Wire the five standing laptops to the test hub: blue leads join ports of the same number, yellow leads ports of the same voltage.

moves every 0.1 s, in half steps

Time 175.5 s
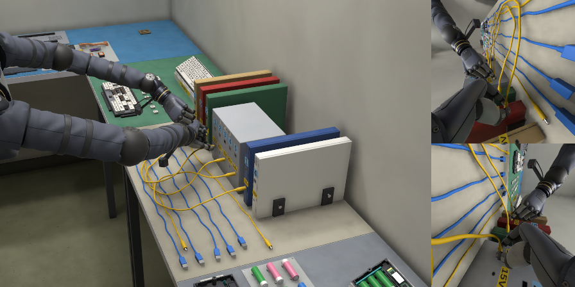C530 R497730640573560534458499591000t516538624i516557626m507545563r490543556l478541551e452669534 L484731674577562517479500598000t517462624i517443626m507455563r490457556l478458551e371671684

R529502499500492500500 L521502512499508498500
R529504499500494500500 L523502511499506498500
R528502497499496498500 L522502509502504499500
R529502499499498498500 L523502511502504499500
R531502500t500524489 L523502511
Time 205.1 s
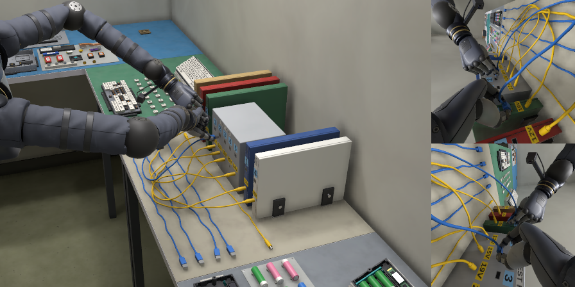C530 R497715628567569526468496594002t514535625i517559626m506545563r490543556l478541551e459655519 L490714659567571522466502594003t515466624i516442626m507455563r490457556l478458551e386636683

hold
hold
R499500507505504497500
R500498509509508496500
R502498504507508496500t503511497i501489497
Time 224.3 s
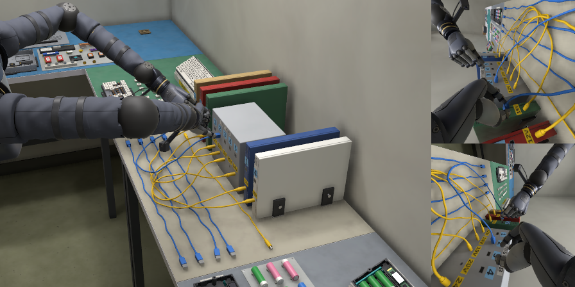C530 R498703614565566538454494589009t515530625i515564626m506543574r490541566l478539559e461635506 L484714657568569526462503592002t515465624i517442625m506455563r490457556l478458551e380638687

hold
Lt503483494
hold
hold
L504504500497498495500
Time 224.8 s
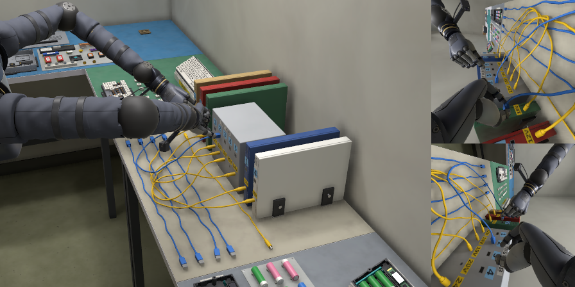C530 R498703614565566538454494589009t515530625i515564626m506543574r490541566l478539559e461635506 L484713657568568526462503592002t515465624i517442625m506455563r490457556l478458551e379638688

L508506503497496490500
L505504506
L502500504
hold
hold
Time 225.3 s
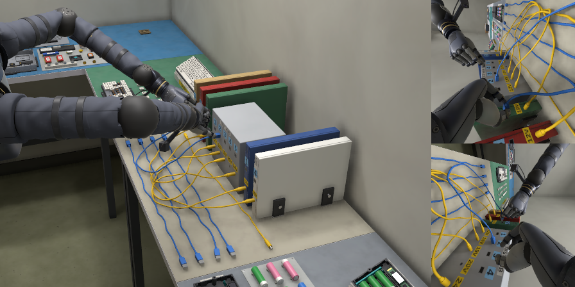C530 R498703614565566538454494589009t515530625i515564626m506543574r490541566l478539559e461635506 L485714658570566527460506592002t515465624i517442625m506455563r490457556l478458551e378643688

hold
hold
L503500501
L508500503
L510500502
L508500503
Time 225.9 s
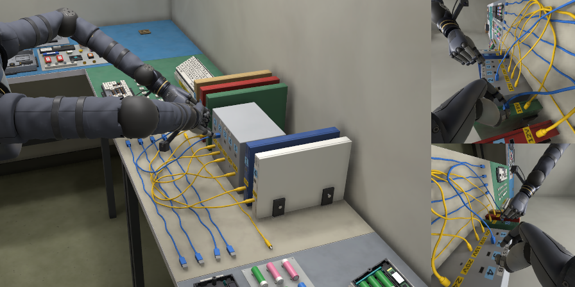C530 R498703614565566538454494589009t515530625i515564626m506543574r490541566l478539559e461635506 L487714658570566527460506592002t515465624i517442625m506455563r490457556l478458551e379643688

L508498503
L509498504500502500500
L509498504500504500500
L507500505
hold
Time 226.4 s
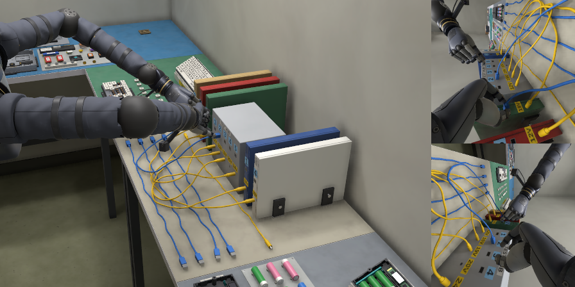C530 R498703614565566538454494589009t515530625i515564626m506543574r490541566l478539559e461635506 L488714659571566525462506592002t516465624i517442625m506455563r490457556l478458551e380643687

hold
hold
L509500504500502500500t503480492i503519492
L513500509500504500500t503476490i503523490
L513500509500504500500i503524490
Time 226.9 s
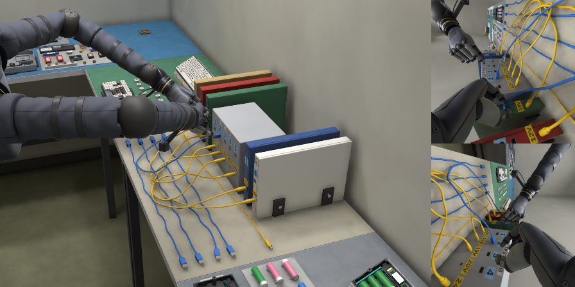C530 R498703614565566538454494589009t515530625i515564626m506543574r490541566l478539559e461635506 L489714659571566524464506593001t517464624i519442625m506455563r490457556l478458551e381643686

L515500508502504499500i502525489
L516500510502504499500
L518500513
L521500514499500498500
L521500516499500498500
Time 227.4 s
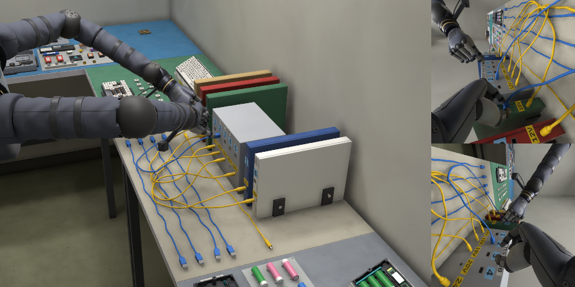C530 R497702613565566538454494589009t515530625i515564626m506543574r490541566l478539559e461635506 L490714660572567521468506594000t518464624i516442625m506455563r490457556l478458551e382644685

R505504502
L520500512
hold
hold
L520500512
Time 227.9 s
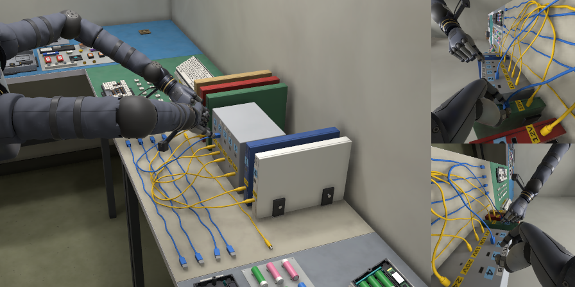C530 R497702613565566538454494589009t515530625i515564626m506543574r490541566l478539559e461635506 L491714660572567520468506595000t518464624i516441625m506455563r490457556l478458551e383644685

L521500514
L521500514502500499500
L523500515
L522500513501498497500
L521500514
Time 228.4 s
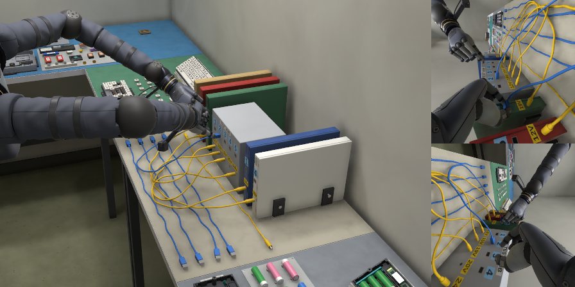C530 R497702613565566538454494589009t515530625i515564626m506543574r490541566l478539559e461635506 L491714660572567519469506595000t519464624i516441625m506455563r490457556l478458551e384644685

hold
hold
Rt500499500i500501500 L513500509t499488496i502513495
L506500504t499500500i500501500
L503500501t500502500i500499500
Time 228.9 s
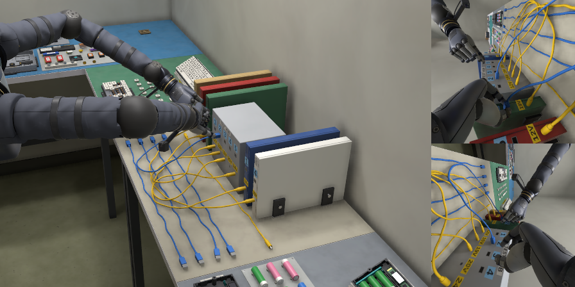C530 R498703614565566538454494589010t515529625i515565626m506543574r490541566l478539559e461635506 L491714660572566520469506595002t519465624i515440626m506455563r490457556l478458551e383644685

L497500499t501503500i500498500
R500500500 L493494499t501503500i500497500
L487488497t500503500i499496500
R498500496500504500500 L482480496500498500500t500502500
R499504489500508500500 L478476491500496500500t499502500m500500502r500501502l500501501
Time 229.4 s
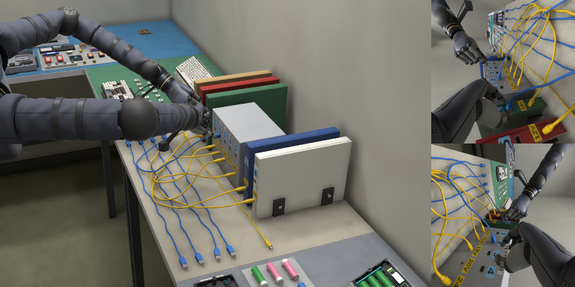C530 R498703613566566536456494590010t515529625i515565626m506543574r490541566l478539559e461636506 L488711659572566521467506594009t519469624i515435626m506455563r490457556l478458551e380642687

R502510472500516500500 L476476492500492500500t497502500m500503504r500503503l501502505
R505516457500524500500 L472480494500488500500m500501507r500502506l500501503
R510520444500530500500 L472486494501484502500t497501500m500500504r500501504l501502505
R512520438497536499500 L472488494501482502500m500500503l501501504
R512520438497538499500 L472488494500482500500t499501500m500500502r500500502
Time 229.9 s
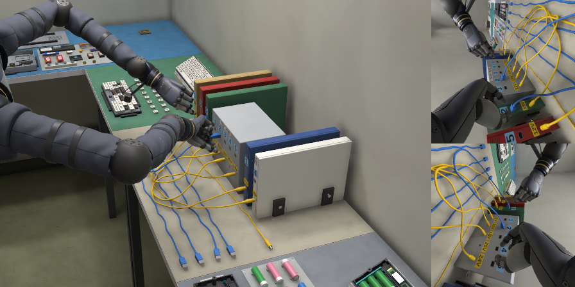C530 R501708599572567517482495598010t515529625i515565626m506543574r490541566l478539559e458654493 L480707658568566531455505589010t516470624i515435626m506457569r490459562l479461557e374635690

R510520439499538498500 L471490496500482500500l500500502
R510522439500538500500e483532471 L472490498501482502500m500500502r500500502l500500502
R510522439498536501500e486526480 L474490497501480502500m500500502r500500502
R512522440497534499500e486524480 L477492498500478500500m500500502
R511522441497534499500 L479496504500474500500m500500502r500500502
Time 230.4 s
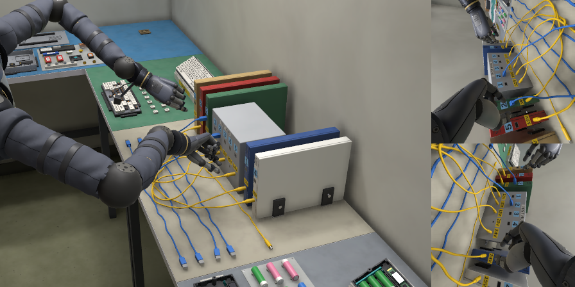C530 R504714581574567490516497599010t515529625i515565626m506543574r490541566l478539559e453664485 L473704658561566544438505578010t515471624i515435626m507457572r490459565l479461560e370631691

R512520443498532501500 L484498513501470502500m500500502
R512520443498532501500 L488502517501466502500m500499502
R512520443498530501500 L490504516501464502500
R512518443500530500500 L491504518501462502500
R512518443499530498500 L490506521501462502500
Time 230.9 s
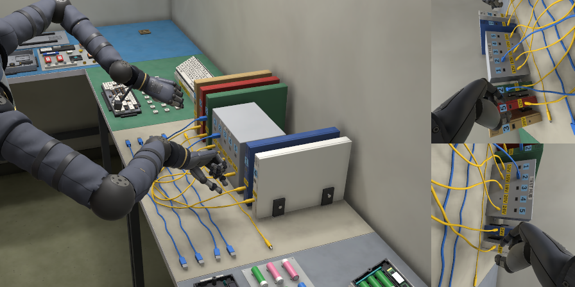C530 R507719564567567469544497590010t515529625i515565626m506543574r490541566l478539559e450668481 L469705664542567561416503553011t515471624i515435626m507457574r490459566l479461560e373632690

R512520443497530499500e494506492 L490506521501464502500
R512520443498530501500e496502493 L492504520503464501500
R512518445498528501500 L493504521503462501500e529500486
R513520442498528501500 L492504520501462502500e531500482
R513518442497530499500 L492504520501462502500e529502483
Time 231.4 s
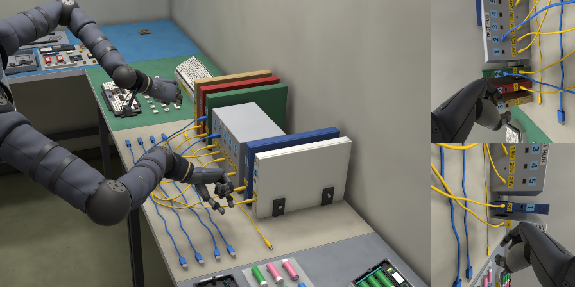C530 R510725547556567450567499574010t515529625i515565626m506543574r490541566l478539559e448670478 L466706670517567572402502521011t515471624i515435626m507457574r490459566l479461560e380633687

R512518443497530499500 L491504522501464502500
R512516445498530501500 L491504522501464502500
R512518447498528501500 L490512521501464502500
R510520453500526500500 L491520518501466502500
R508518467500520500500 L491536513503470501500
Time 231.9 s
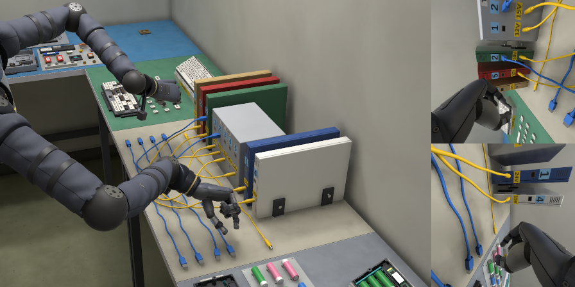C530 R513730532541566437584499554010t515529625i515565626m506543574r490541566l478539559e446672477 L462710676491566574401500487011t515471624i515435626m507457574r490459566l479461560e387637683

R504516482498516501500 L489554510503474501500e530532476
R502516495498514501500 L488568508500478500500e525536479
R503516501499512498500 L487576506500480500500
R501514502499510498500 L488574504501482502500
R503510501500508500500 L490564503500484500500
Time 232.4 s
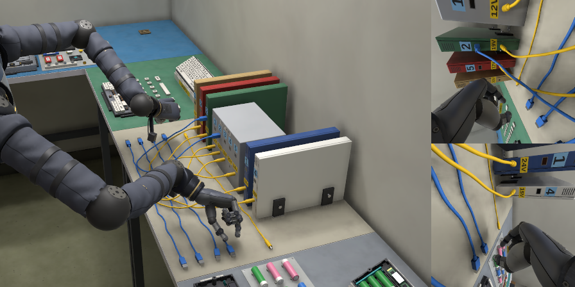C530 R513734531533566432590500544010t515529625i515565626m506543574r490541566l478539559e446676481 L458729677475566571405500468011t515471624i515435626m507457574r490459566l479461560e394649676

R500510500500506500500 L491548500500488500500
R498506501500504500500 L494530501500492500500
R500502500 L498514501
hold
hold
hold
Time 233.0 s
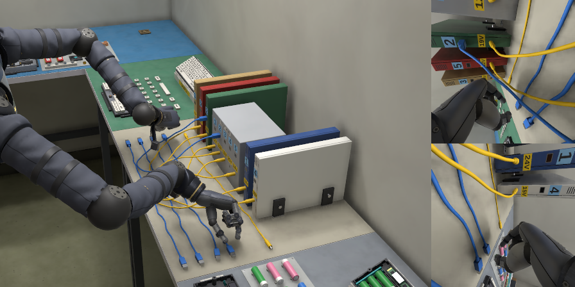C530 R513735531531566431591500541010t515529625i515565626m506543574r490541566l478539559e447677483 L457735677472566570407500463011t515471624i515435626m507457574r490459566l479461560e395654674

R498506501500504500500 L498506501500502500500
R498514501500506500500 L498514501500506500500
R500524500498508501500 L498526501502508499500e501504497
R500528500498510501500 L500532500502510499500
R499528498500508500500 L502528499
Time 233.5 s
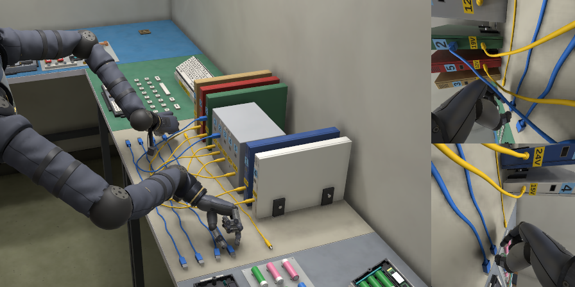C530 R513741531526565429594501535010t515529625i515565626m506543574r490541566l478539559e446679487 L457741678477565572405500469011t515471624i515435626m507457574r490459566l479461560e395656673

R499524498 L500524500
R498518501 L499518498500502500500
R498512501 L499512498
hold
Rt500499500
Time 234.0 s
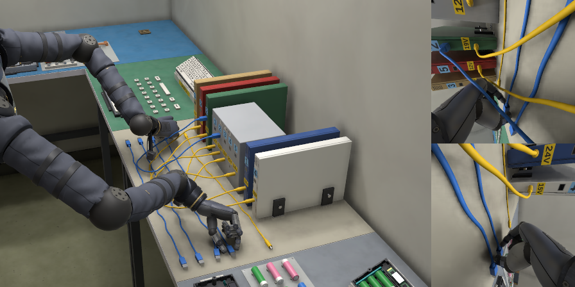C530 R513744531526565429594500534009t515530624i515565626m506543574r490541566l478539559e446681489 L457744677477565572405500470011t515471624i515435626m507457574r490459566l479461560e396659672

Lt500500501
Rt500498500
Rt500504500i500495500 Lt500497501i501506500
R500502500i500494500 L499502503t500495500i501507500
R500504500i501493500 L499504503t500494500i501507500
Rt500505500i501491499 Lt500494499i501508499
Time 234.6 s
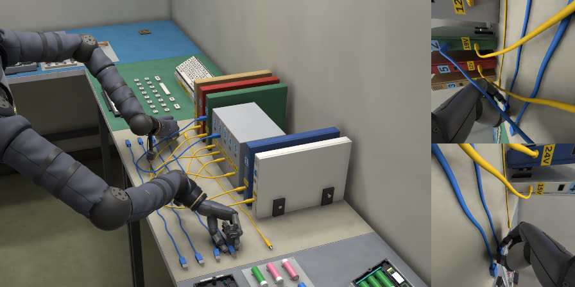C530 R513744531526565429594500534005t515533624i515562627m506543574r490541566l478539559e446681489 L458744677478565572405501470004t515467625i515439627m507457574r490459566l479461560e396659672

Ri501490499 Lt500495500i501509499
Rt500504500i501490499 Lt501496499i501508498
Rt501503499i502491497 Lt501489497i502514496m500500498r500500498l500500498
Rt501510497i502485495m500500498r500500498l501500498 Lt502481494i504521492m500500497r500500497
Rt502516494i504480492m500500497r500500497 Lt502480493i504523491m500500497l501500497
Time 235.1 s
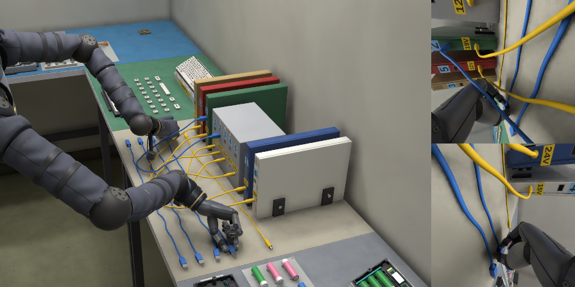C530 R513744531526565429594499534002t515535624i515560627m506543573r490541565l479539558e446682489 L458744678478565573405501470001t514464625i516441627m507456572r490459564l479461558e396659672

Rt502517493i504479491m500500497l501500497 Lm500500497r500500497
Rt502518493i504477491m500500497r500500497 Lm500500497r500500497l501499497
Rt501517494m500500497r500500497l500500498 Lm500500497
Rm500500497l500500498 Lm500500497r499500497l500500498
R499500498m500500497r500500497l500500498e504492500 L497500499m500500497l500500498
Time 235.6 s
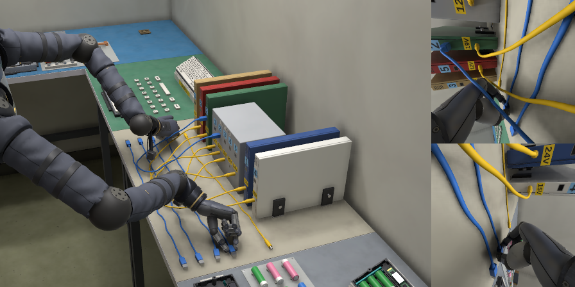C530 R513744531526565429594500534000t515536624i515559627m506544569r490540561l479539555e446682489 L458744678478565573405501470000t514464624i516441627m507456567r490460560l479460555e396659672

R497492499 L496492497m500500497r500499497l500500498
R494478496t502517494m500500497r500501497l500501498 L492478497
R486464494500496500500t502512496i503484494m500500497l500501498 L486466494500504500500t502487496i502518494m500500497r500499498l500499498
R464458487500490500500t502508498i502488497m500500497r500501498l500501498 L466460486498512501500t502491497i501513496m500499498
R444460481500482500500m500501498 L445460480498516501500r499499499
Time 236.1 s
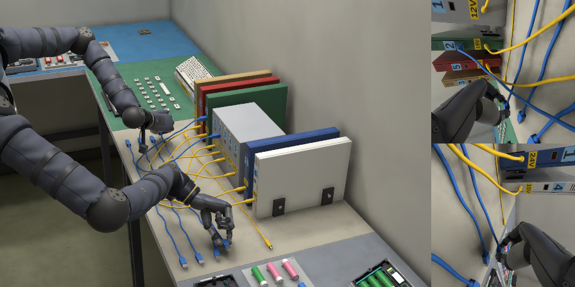C530 R507736529530566431592500540002t515534624i516558627m506544564r490541558l478541552e446678483 L452736675481566573403500475002t514465625i517442627m507456563r490459557l478459552e392654677

R428462476500474500500t501510497i501488496r499501499l500501499 L428464471500522500500t502489497i501514496l500499499e445482547
R415464473501470502500t501513496i501486495m500501499r499501499 L416466466500530500500t502487496i502515495r500498499e433490549
R407466471501466502500t502515495i502485494 L410468463498534501500t501485496i502517494e419494552
R406468473501464502500t502517495i503483494r500501499 L411468462498534501500t501483495i502519493e410506548
R419468485501464502500t501518494i503482493 L429468462500536500500t501481494i502520492e418506537
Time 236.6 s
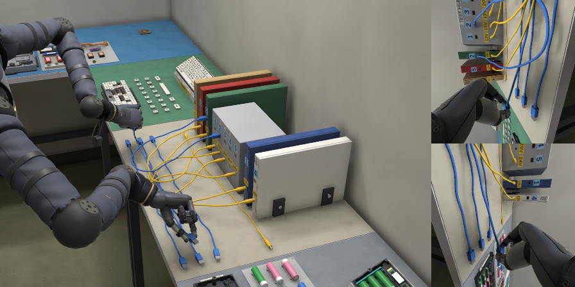C530 R484727523549567444575500566002t516535624i516558627m507545563r490542556l478542551e436669459 L431727665504567575400500505002t514466625i516442627m507455563r490457556l478458551e373652690

R439468499501462502500t502519493i504480492 L453468461500536500500t502479492i504521491e431502528
R471468522500462500500 L493468459498536501500t502480493e454498516
R496468542501464502500 L527466460498536501500e481488507
R512466555501462502500t501515495i500482493m500500499 L547466461498536501500e503478501
R518466558501462502500t502510497i498487495l500500499 L556466461498536501500t502485495i501516494m500499499e514472497
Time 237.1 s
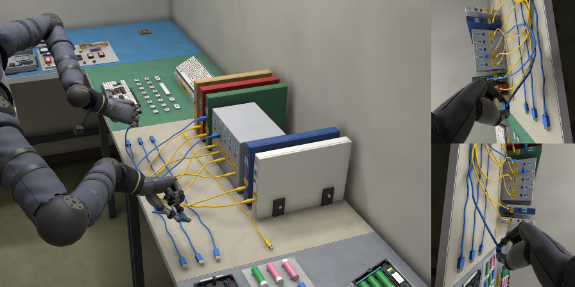C530 R480717533565567465547500588001t514535624i519558627m507545563r490543556l478542551e432661451 L435717654529567568408500538001t513465625i517442627m507455563r490457556l478458551e363649694

R519464560503462501500t503512497i498485495 L555464459499536498500t502490497i500512496e515468499
R517464561503462501500t504515495i500484494 L554464460499536498500t503488497i501513496
R517464561503462501500t504517494i502482493 L554464460498536501500t503485495i502515495
R520464562503462501500t503519493i503481493 L556464461497536499500t503487496i502513496
R523468560501464502500t503520493 L559466461497536499500t503485495i502515495
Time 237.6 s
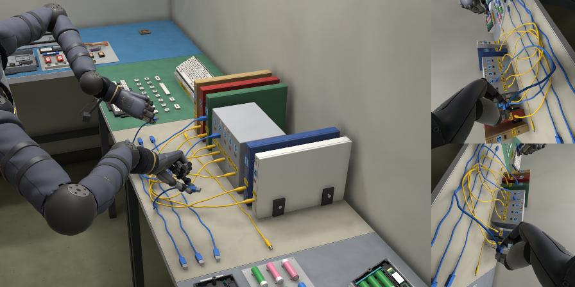C530 R486708551573568491513499599002t516535625i516558626m507545562r490543556l478542550e436656454 L451708642550568554426501567003t514466625i516442627m507454562r490457556l478458551e368641693

R525472559501464502500t502519493 L561472465497536499500t503483495i503517494
R536486558503464501500i503480492e530478528 L567484473497536499500t503482494i503519493e529470486
R547500557503464501500e537474538 L576500482498534501500t503480493i504521492
R559516555501466502500 L585514491498532501500
R565526554501468502500 L587524499497530499500
